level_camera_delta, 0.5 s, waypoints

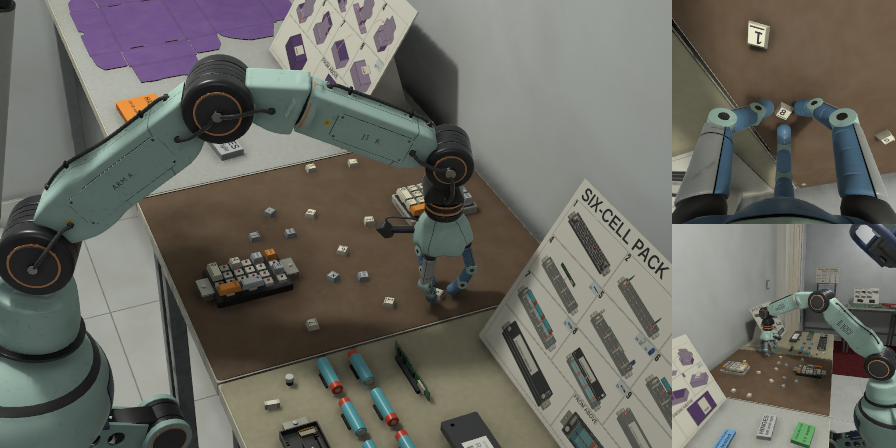R 174 1177 1381, 0 100 -1, 51 1 86, 28, tips 0 -22 147, 19 11 147, -19 11 147. Base. Camera 1199, 0 61 80, 100 -1 0

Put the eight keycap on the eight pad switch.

R500506500500500500485t500509500i493496500m507497500 B500500500
